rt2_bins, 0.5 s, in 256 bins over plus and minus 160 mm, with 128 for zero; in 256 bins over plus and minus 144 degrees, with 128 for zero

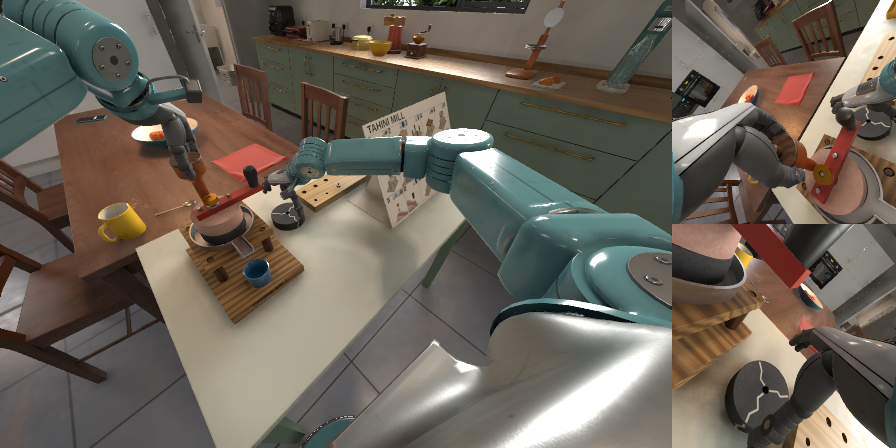R 669 -219 62, 10 3 -99, 96 25 11, 96, tips 15 -27 114, 21 120 115, 4 121 117. L 644 -47 263, -1 1 -100, -96 27 2, 46, tips 15 -14 124, 21 -74 125, 4 -75 125. Base. Camera 163 -47 492, 57 -41 -71, -59 -81 0

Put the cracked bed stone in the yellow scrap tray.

0 128 128 128 128 128 128 0 128 128 128 128 128 128 128 128 128 128 128 128 128 128 128 173 129 127 128 128 128 128 128 128 128 128 128 128
